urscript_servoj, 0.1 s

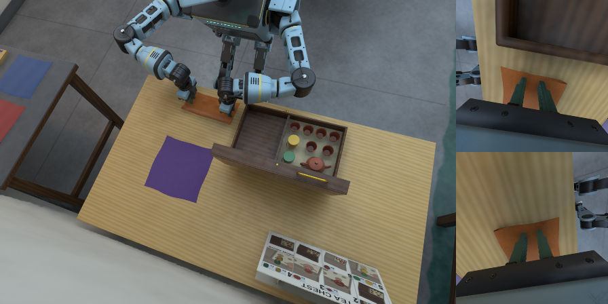R joints 125 29 -97 108 91 -84 -9, 471 -94 14, -1 1 -100, -100 5 1, 20. L joints 114 33 -84 107 84 -94 -19, 484 120 14, -1 -1 -100, 100 -5 -1, 25. Torso joints 314. Base. Camera 1070 459 1222, -30 -22 -93, -33 94 -11
servoj([2.1881, 0.5097, -1.6925, 1.8825, 1.5853, -1.4580, -0.1527]) # right
rq_move(208) # right
servoj([1.9970, 0.5728, -1.4583, 1.8700, 1.4687, -1.6327, -0.3349]) # left
rq_move(198) # left
set_torso([0.314])
set_base([0.000, 0.000, 0.0000])

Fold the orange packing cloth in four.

servoj([2.1867, 0.5068, -1.6954, 1.8869, 1.5869, -1.4619, -0.1456]) # right
rq_move(185) # right
servoj([1.9935, 0.5766, -1.4599, 1.8824, 1.4653, -1.6308, -0.3264]) # left
rq_move(184) # left
set_base([0.000, 0.000, 0.0001])
